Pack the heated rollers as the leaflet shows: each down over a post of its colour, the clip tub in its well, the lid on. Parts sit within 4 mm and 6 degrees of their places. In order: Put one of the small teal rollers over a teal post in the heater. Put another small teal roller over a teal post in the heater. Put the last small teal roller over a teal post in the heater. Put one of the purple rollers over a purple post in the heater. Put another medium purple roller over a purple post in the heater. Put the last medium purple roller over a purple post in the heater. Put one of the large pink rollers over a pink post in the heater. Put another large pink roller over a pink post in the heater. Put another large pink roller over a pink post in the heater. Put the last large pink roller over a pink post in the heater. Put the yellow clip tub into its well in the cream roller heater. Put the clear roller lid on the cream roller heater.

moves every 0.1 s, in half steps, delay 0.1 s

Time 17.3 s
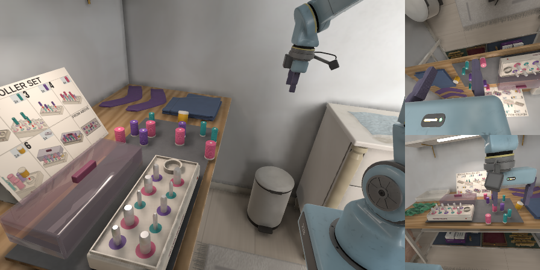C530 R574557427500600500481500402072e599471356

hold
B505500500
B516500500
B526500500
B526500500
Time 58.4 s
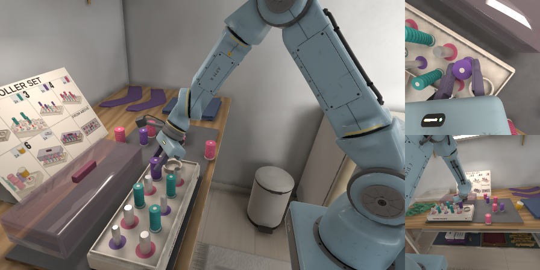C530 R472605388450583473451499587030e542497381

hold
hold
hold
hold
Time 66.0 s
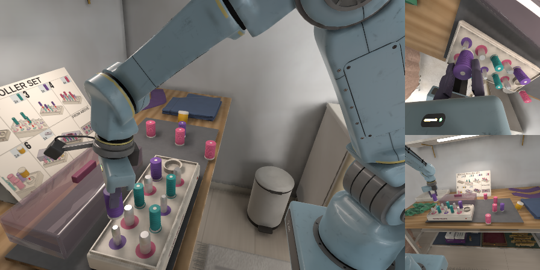C530 R462586336485599492452500588031e535490324

R500516500
hold
hold
hold
hold
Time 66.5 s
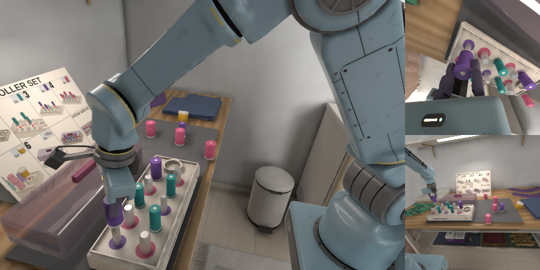C530 R462590334485598491451500587031e534491323

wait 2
R498508498502500500500
R498518496
R498522496502500502500
R500522498
R500530500
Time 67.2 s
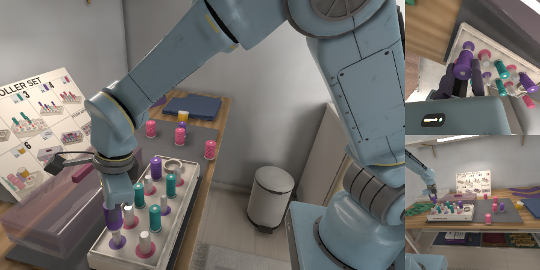C530 R461593334484598492452499587031e533492322

R498540500
R500542500
R500538500
R500530500
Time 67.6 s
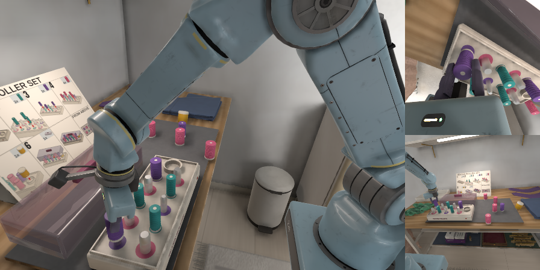C530 R461601334484598493451499587031e529496322

R500520500e488508509
R500510500e494504508
hold
hold
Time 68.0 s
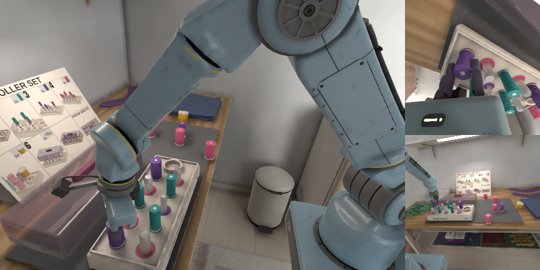C530 R461606334484598492451499587031e526497324

hold
R500502500502500500518
hold
R500502500500500500500
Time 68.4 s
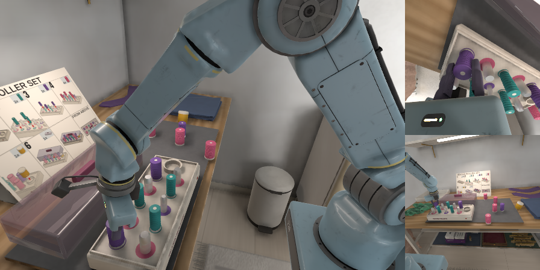C530 R461606334484598493451499587033e526498323

hold
hold
hold
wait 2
R498478502
